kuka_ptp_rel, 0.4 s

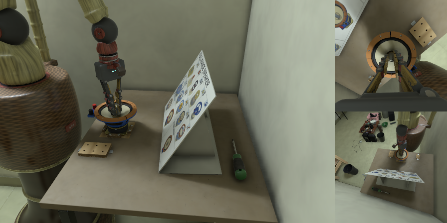R joints -5 -1 40 119 0 21 -143, 397 32 98, 1 0 -100, -54 -84 -1, 16. Torso joints 244. Camera 828 -681 539, -26 83 -49, 95 30 -1

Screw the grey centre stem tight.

PTP_REL {A1 -0.19, A2 0.17, A3 -0.14, A4 0.00, A5 -0.88, A6 0.07, A7 52.37}
GRIP(8.1)
